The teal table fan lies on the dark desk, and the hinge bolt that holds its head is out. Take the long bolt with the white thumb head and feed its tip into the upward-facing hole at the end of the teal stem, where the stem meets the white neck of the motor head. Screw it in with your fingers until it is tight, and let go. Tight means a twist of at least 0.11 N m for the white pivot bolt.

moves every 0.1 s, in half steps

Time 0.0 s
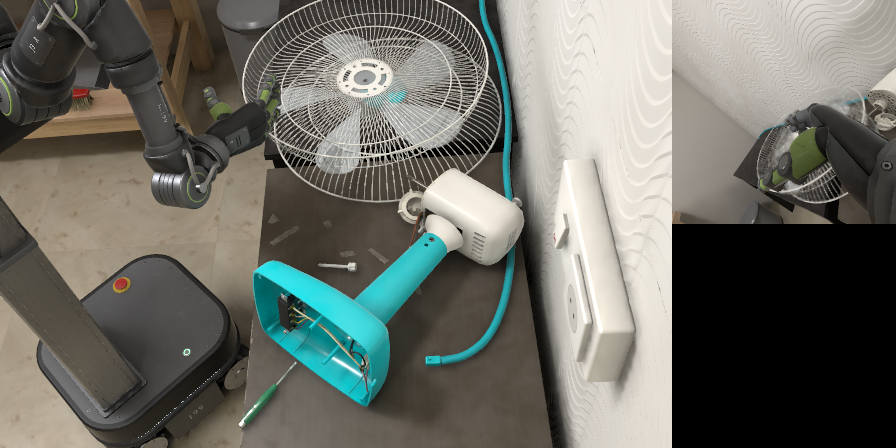C552 R434710480482508598598505518084t516498613i525600610m507602614r489602610l471598591e399641459

R498498501
Ri499500500m500499500
Ri497500500m499483499r499492502l500498501
R499500503i495500500m499459487r498467499l501481506
Ri494500499m500452466r499447480l502457498
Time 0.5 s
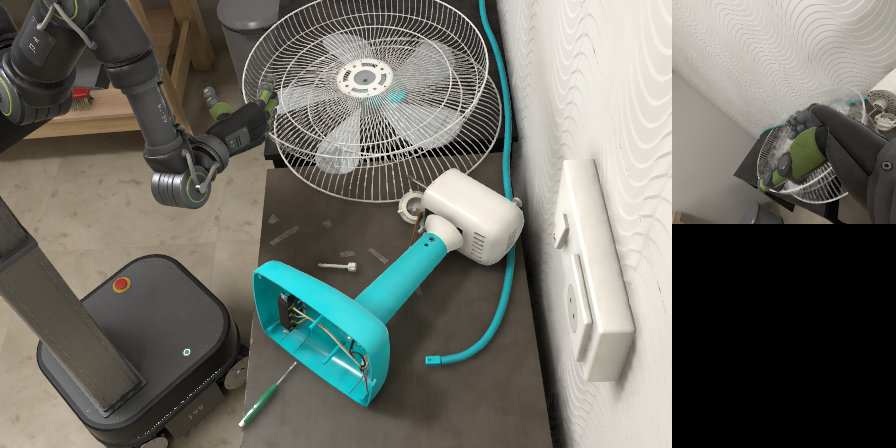C552 R434710480482507598598505518077t516498613i522600610m506583613r488590612l471593593e399641459

Ri495500499m500468462r500455457l503450477
Rm501487470r501478456l503467463
Rl501488469
Rm500499494
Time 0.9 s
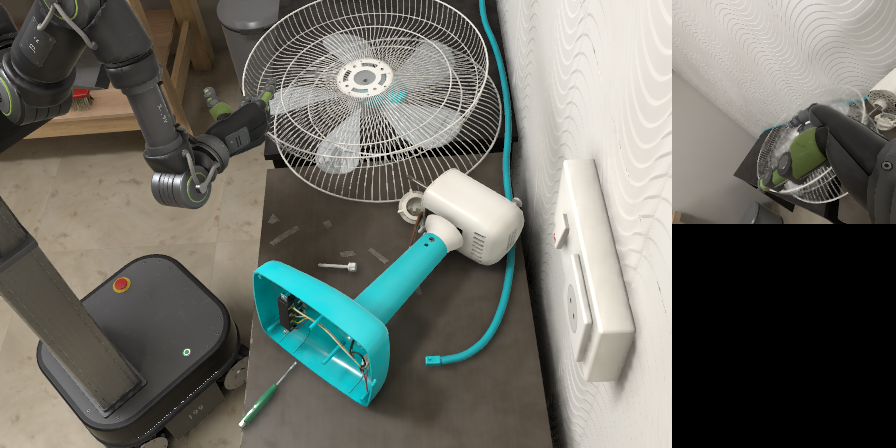C552 R434710480482507598598505518061t516498613i517600609m506550572r488546566l474544561e399641459

Rr500500497l500500495
R507504501493504499500t500506500i499495502m500500499
R520514502482508499500t500512500i499490503
R539524499468516500500t500512500
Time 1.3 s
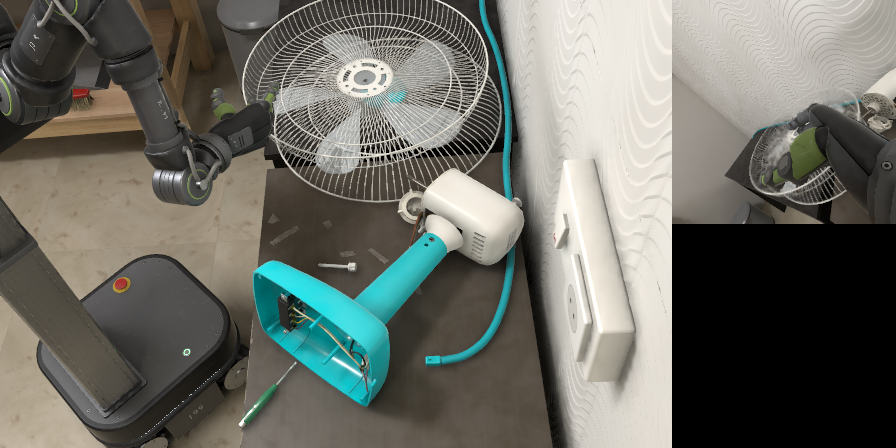C552 R437713480486515598599506513050t516506614i517594611m506550571r488546564l474544558e399640460

R554532495458524502500t500510500i500491502e497496566
R560536488453530502500t500511500i500491502e498500579
R561536481451532503500t500510500i500492501e494502574
R562530472453534502500t500509500i500491501e486500564
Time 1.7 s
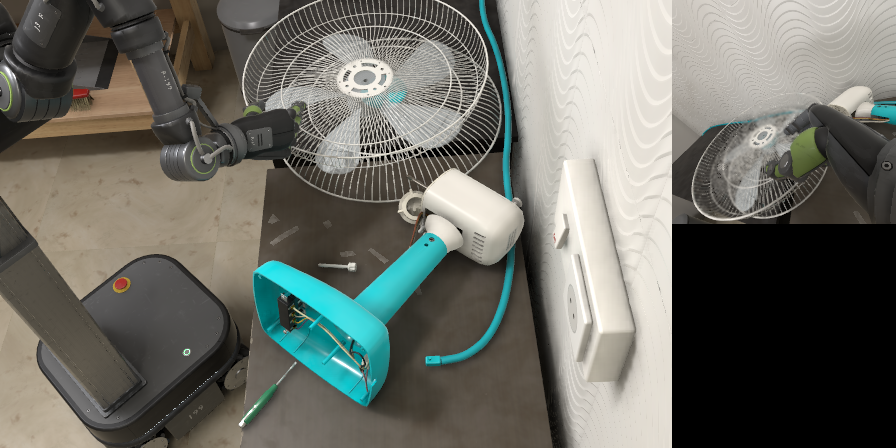C552 R450721477504546589599509491032t516518614i517582613m506550571r488546564l474544558e398639474

R560526462453534502500t500507500
R555522455456536503500t500506500i500494500
R553516450457540505500t500504499i501490500m500500499r500500499
R548510448457542505500t500500499i500498500m500500499e479504548
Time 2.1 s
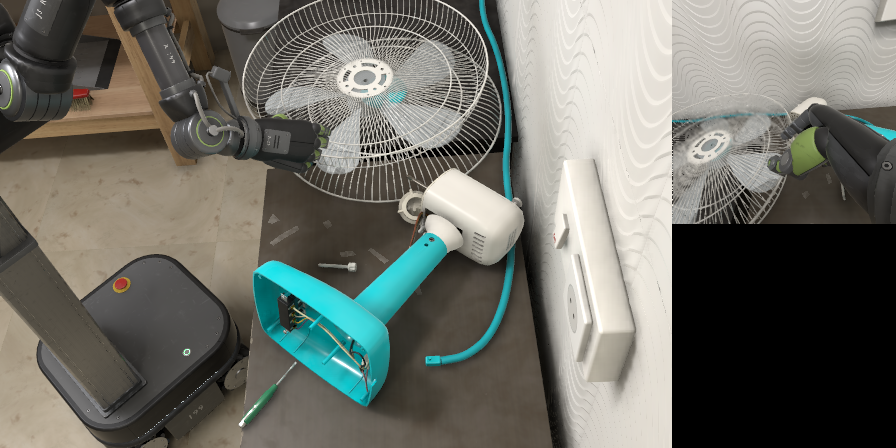C552 R460725468520567571595506468022t516524613i518573613m506550571r488546564l474544558e395641485

R544506445459542506500t500504499i500497500e482508546
R538504441462544507500t500501500i500504500m500500501
R533500439464546508500m500500501
R527496441466546508500
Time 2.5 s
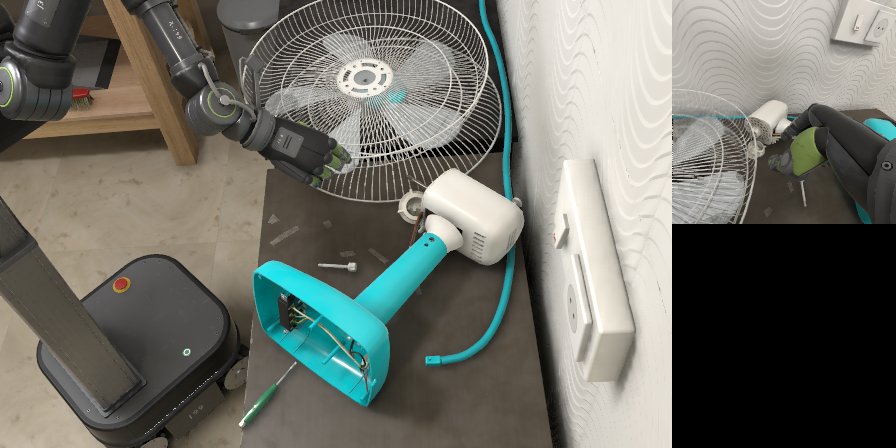C552 R470727454534586539578497438020t516525613i518572613m506550571r488546563l474544558e392643494

R522494443469548509500
R515496448472550512500
R512496452475552513500
R508500458478552514500
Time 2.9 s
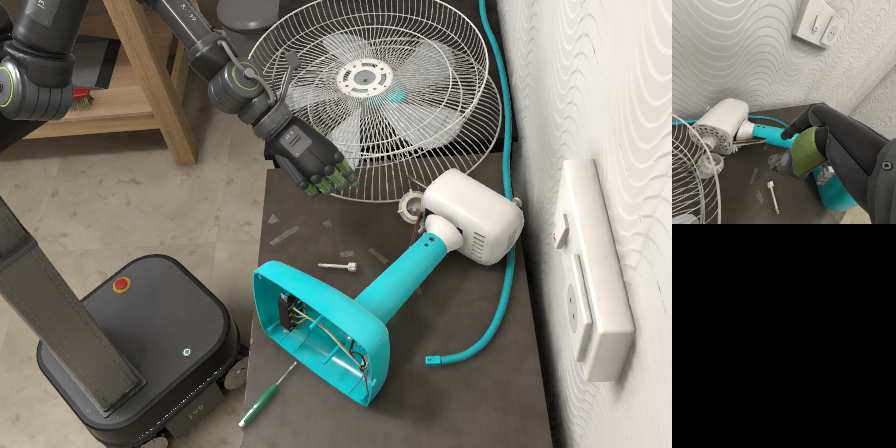C552 R473727443535593510553489416020t516525613i518572613m506550571r488546563l474544558e391643495

R505504465483552516500
R504514472489552520500
R503522477492552523500e548512432
R505534481497550525500
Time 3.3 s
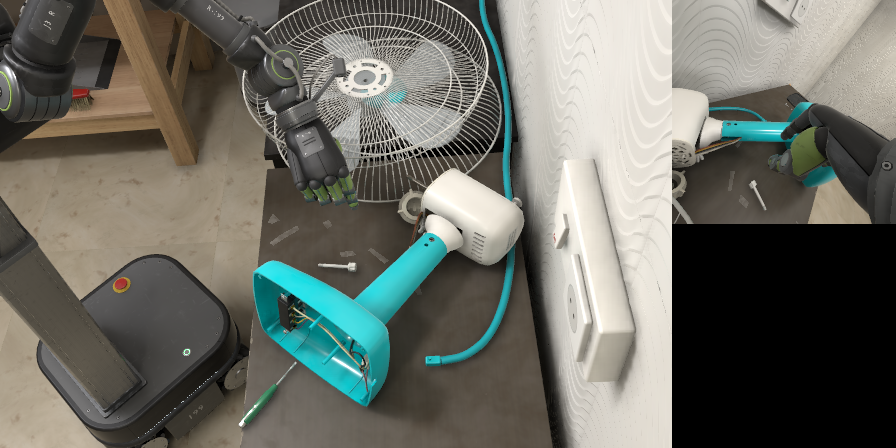C552 R474730437524597494526487404020t516525613i518572613m506550571r488546563l474544558e397640481

R505542481500550526500
R502550484505550528500
R498558490508550529500
R493572494512548528500
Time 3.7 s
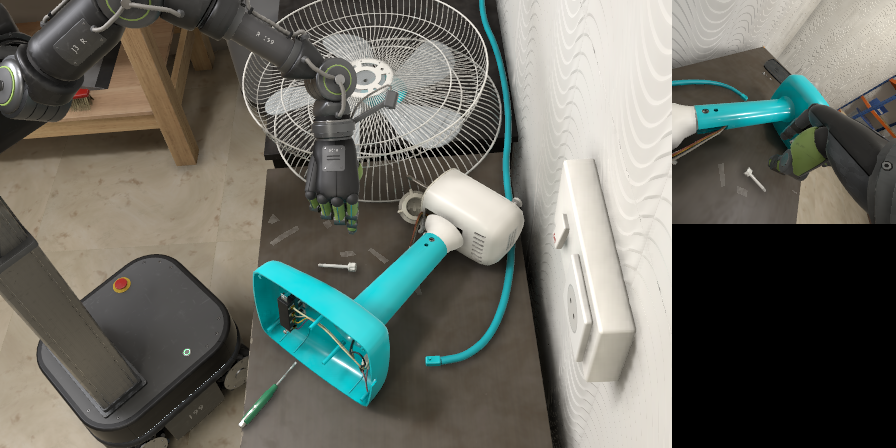C552 R475740434502600492493492401020t516525613i518572613m506550571r488546563l474544558e410652473

R487586499514544529500
R484590498514536524500
R486580497511524515500
R488562498505512507500
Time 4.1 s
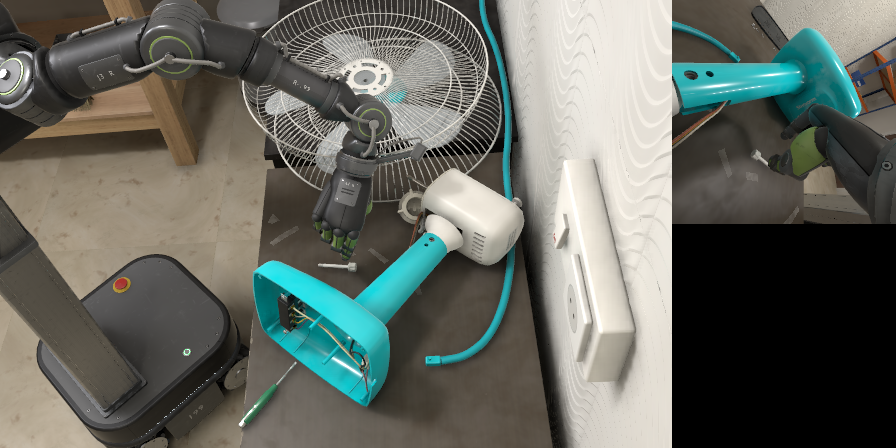C552 R472758434484599502469497405020t516525613i518572613m506550571r488546563l474544558e419672467

R491544499501506502500
R496524500
R498510501
hold
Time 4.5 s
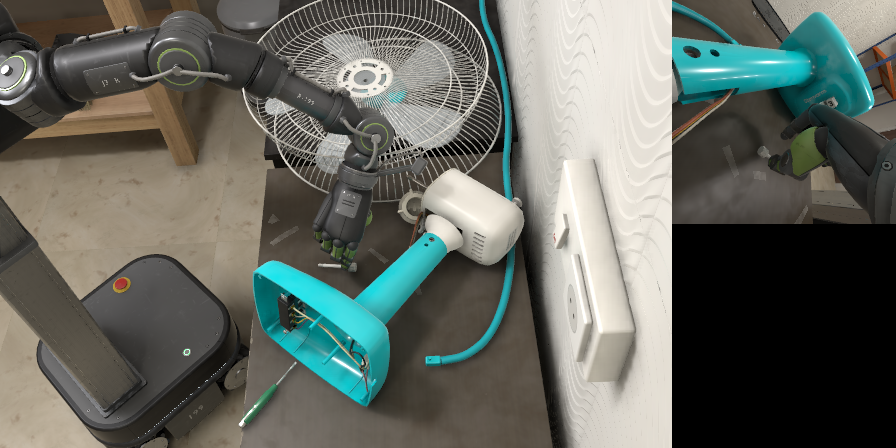C552 R471765434483598503466497406020t516525613i518572613m506550571r488546563l474544558e421678467

hold
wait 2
R498496501
R496494502e500496489
Re500496489
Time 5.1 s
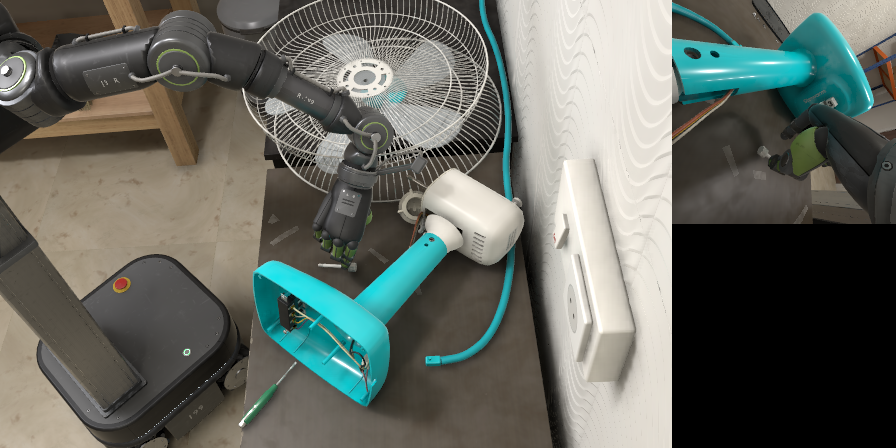C552 R471764434483598503466497406020t516525613i518572613m506550571r488546563l474544558e420677467

hold
hold
hold
R498510501t500502500i500499500
R497522499i500497500
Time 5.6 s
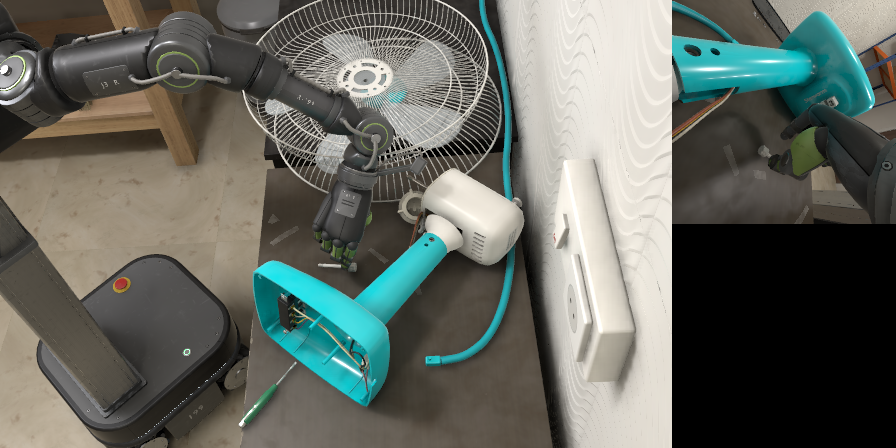C552 R471765434483598503466497406019t516526613i518572613m506550571r488546563l474544558e421677466

R496532500t501508499i501492499m500500498r500500499l500500499
R496534500t500500501i499500500m500500499r500500501l500501500
R497530499t500501500i500503500r500500501
R497526499i499505500m500500501l500500501
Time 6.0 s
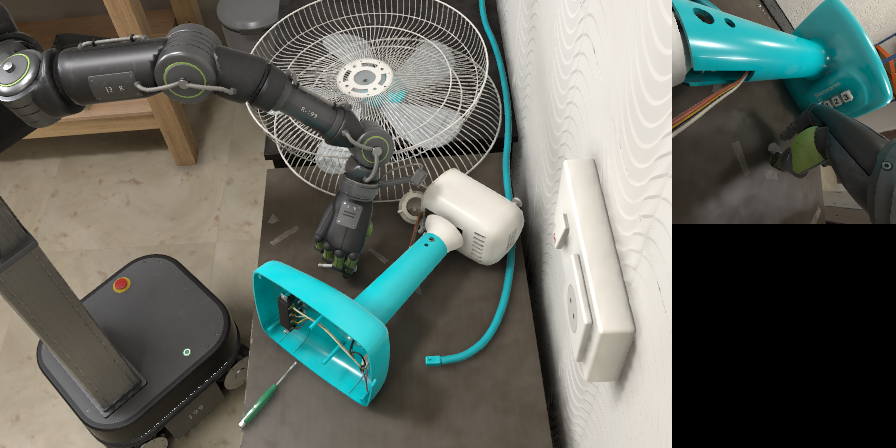C552 R470772434483598503466497406015t517528613i518570613m506550570r488546564l474544558e421683466

R498518501
R496510502
R496504502
Rt500499501
Rt500498501
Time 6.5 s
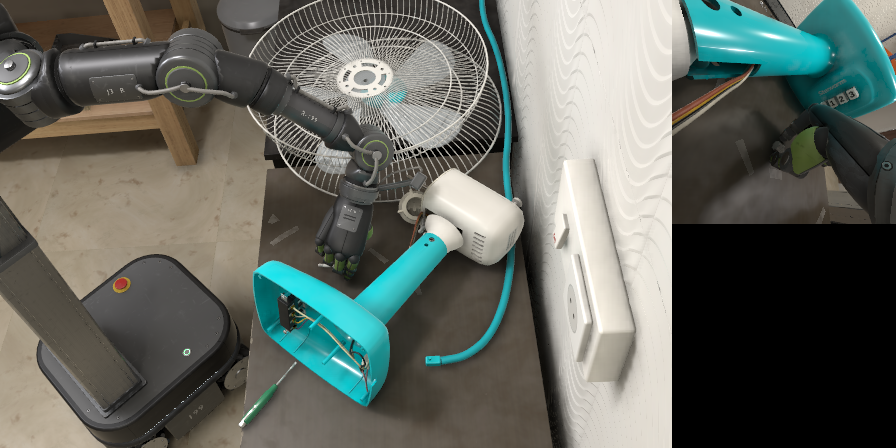C552 R470774434483599503466497406014t516530613i518569613m506550571r488546564l474544558e421685466

hold
hold
R497500499t500504500i501494499
R496498500t500510500
Ri501495499
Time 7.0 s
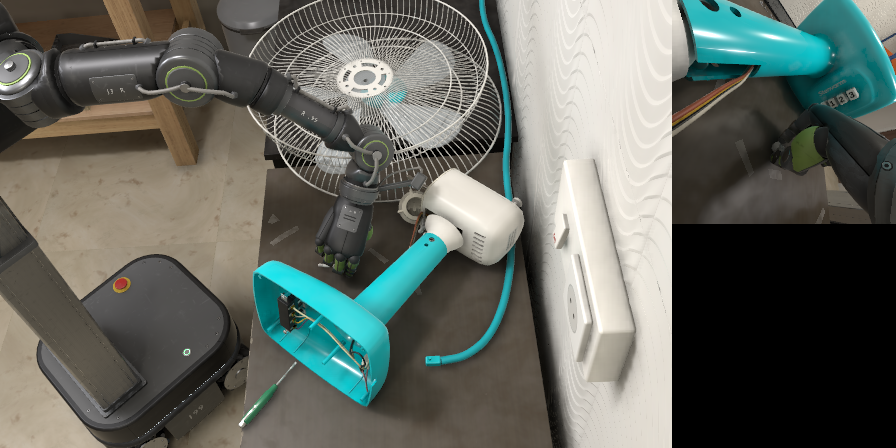C552 R470774434483599504466498406008t516532613i519562612m506550571r488546564l474544558e421685466

R496498502500500500500t501506499i501496499m500500499r500500499l500500499
Rt501505498i501495499m500500497r500500497l501500498
Ri500496499
Ri500498499m500500497l501500498
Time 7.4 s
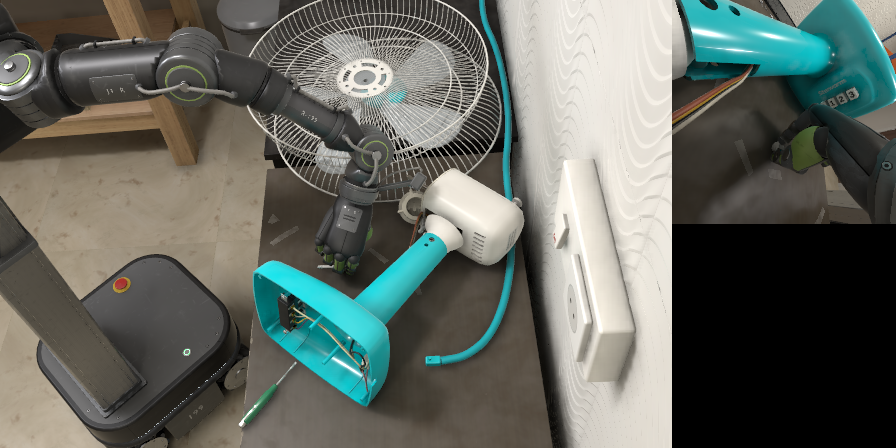C552 R470774434483598504466498406005t516533613i520560612m506550568r488546561l475544557e421684466

Ri500497499m500500497r500500498l500500498
Rt501506498r500500498l500500498
Rm500500498r500500498l500500498
Ri500499500
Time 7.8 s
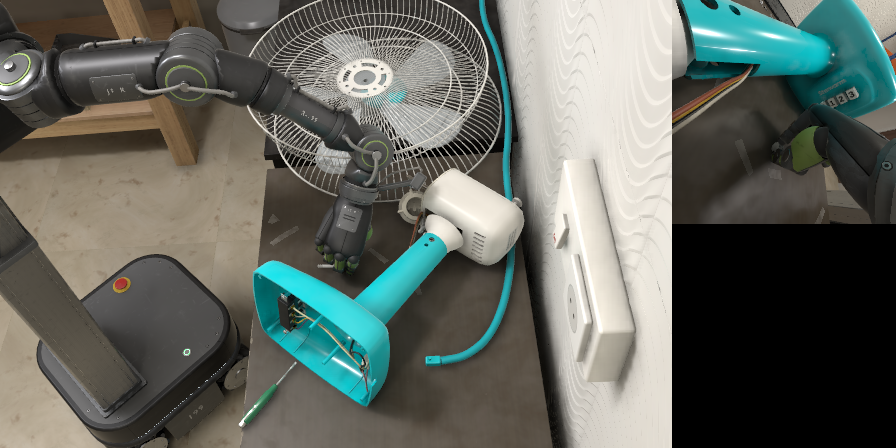C552 R470774434483598504466498406006t516533613i520559611m506550565r488546560l475544555e421684466

Rr500501499
Rr500501499l500501499
R498496501i501497499
R498490501i501496499
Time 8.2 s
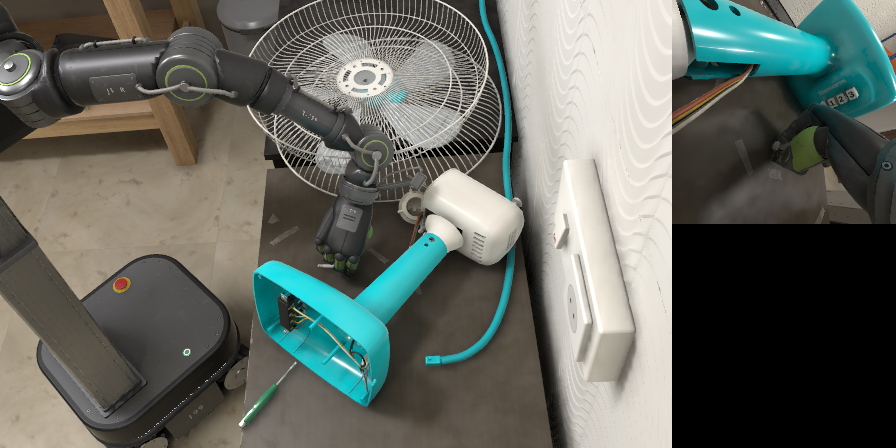C552 R470774434483598504466498406005t516534613i520561612m506550565r488547558l474545553e421684466

R498482501i501495499m500500499
R500470500499500498500t501504499i500496499
R502462499498500496500m500499500
R506454500499498492500l500500501
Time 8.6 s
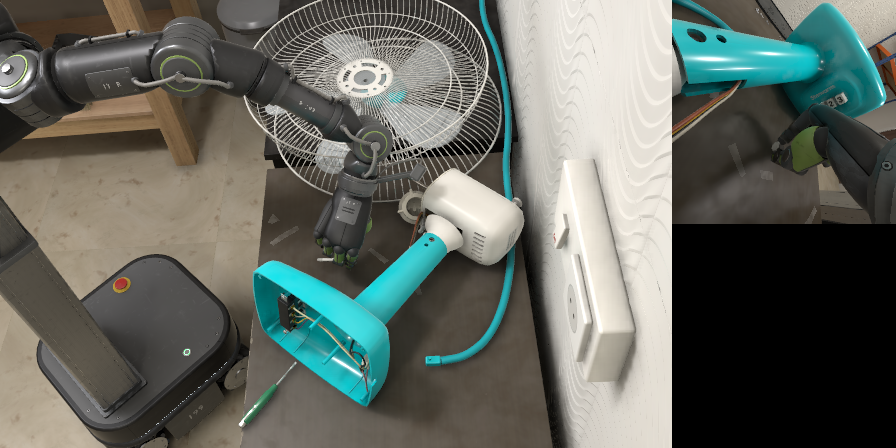C552 R471768434485599503466498406005t516533613i520560612m506550564r488547558l474545553e421680466

R511450500499498487500m500500501
R511456500498498486500
R509468501497498488500
R504482500
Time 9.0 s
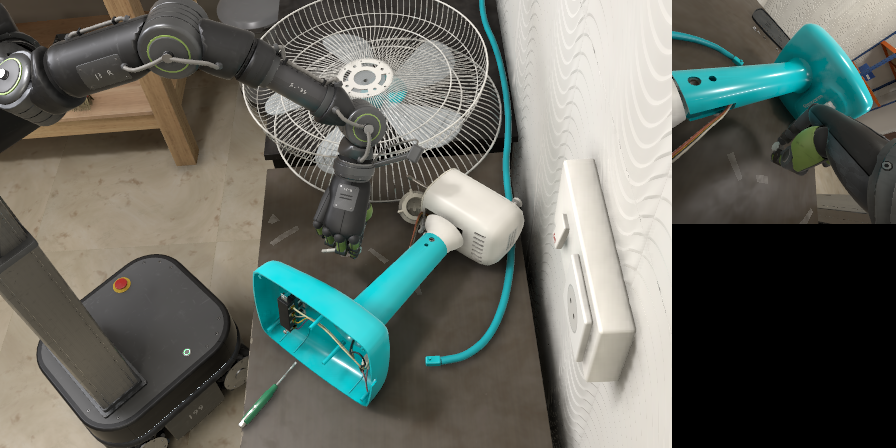C552 R474760434494600502468500405005t516533613i520559612m506550565r488547558l474545554e419671467

hold
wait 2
R498498501
R499496503499500498500
R504486500497500488500t502506499i500498500r500500501
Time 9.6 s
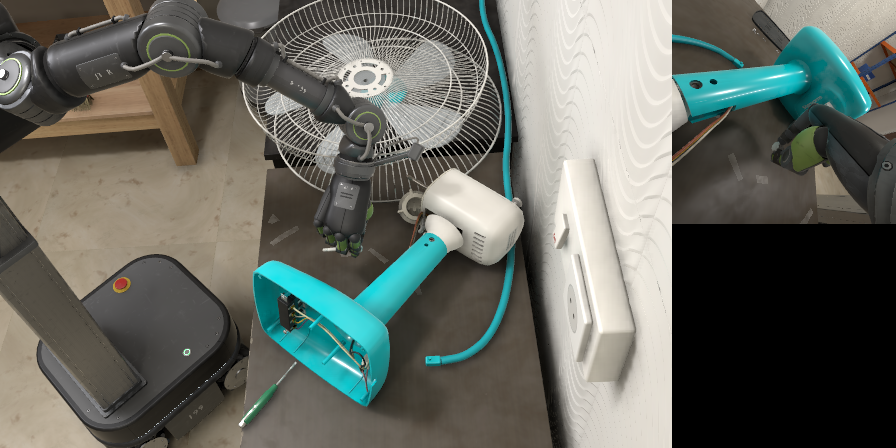C552 R474760434494600502468499405006t516533613i520559612m506550565r488547558l474545554e419670467

R513474499496498476500
R522460500495496463500
R529454501495494457500
R533452501493494453500
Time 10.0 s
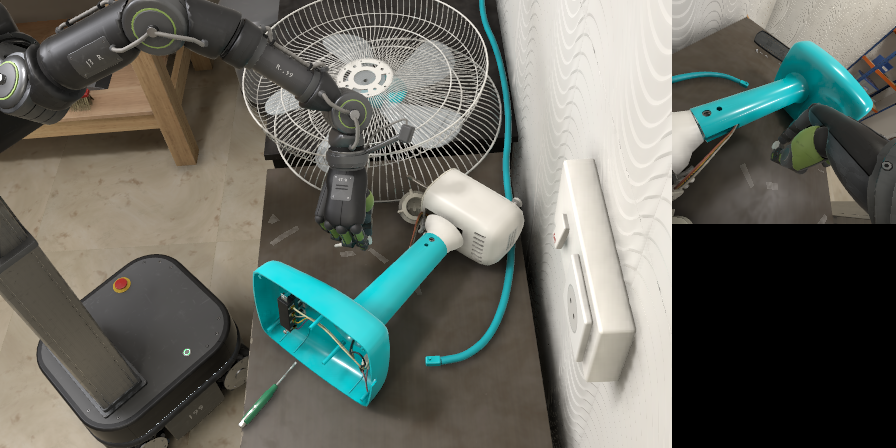C552 R479753433516599499470504405005t517534613i519561612m506550565r488547559l474545554e415661471

R536454498493494451500t500504499i500495499e478466531
R539458499493494451500
R539462499493494453500
R540464498493494453500
